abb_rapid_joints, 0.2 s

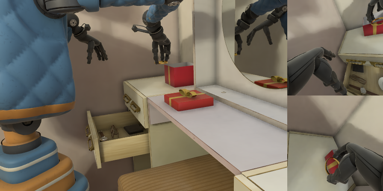R joints 101 37 -104 93 -123 55 -116, 645 -170 859, 0 2 -100, 99 10 0, 59, tips 16 7 123, 27 82 125, 6 83 125, -13 41 61. L joints 34 4 -28 127 -2 -114 36, 494 110 877, 2 -8 -100, -99 -12 -1, 96, tips 17 13 122, 29 -106 123, 6 -107 125, -18 -107 121. Torso joints 278. Camera -386 -868 1011, 76 60 -25, 60 -79 -7
T_ROB_R: MoveAbsJ [100.7,37.2,-104.2,93.2,-122.7,55.3,-115.7], vmax, fine, tool0;
T_ROB_R: g_MoveTo 59.0;
T_ROB_R: Set_thumb [15.6,6.8,123.2];
T_ROB_R: Set_index [26.7,81.7,124.9];
T_ROB_R: Set_middle [5.6,83.0,124.8];
T_ROB_R: Set_ring [-13.3,41.4,60.6];
T_ROB_L: MoveAbsJ [34.4,4.5,-27.9,127.1,-2.3,-114.1,35.5], vmax, fine, tool0;
T_ROB_L: g_MoveTo 96.0;
T_ROB_L: Set_thumb [16.9,12.7,122.0];
T_ROB_L: Set_index [29.1,-106.0,123.5];
T_ROB_L: Set_middle [5.6,-106.9,124.6];
T_ROB_L: Set_ring [-18.0,-107.0,121.0];
Set_torso [277.6];

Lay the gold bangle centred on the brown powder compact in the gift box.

T_ROB_R: MoveAbsJ [100.8,36.1,-103.3,82.0,-114.8,50.3,-129.1], vmax, fine, tool0;
T_ROB_R: g_MoveTo 44.5;
T_ROB_R: Set_thumb [17.0,12.8,123.1];
T_ROB_R: Set_index [26.8,79.1,124.7];
T_ROB_R: Set_middle [5.6,80.6,124.5];
T_ROB_R: Set_ring [-13.2,41.4,60.6];
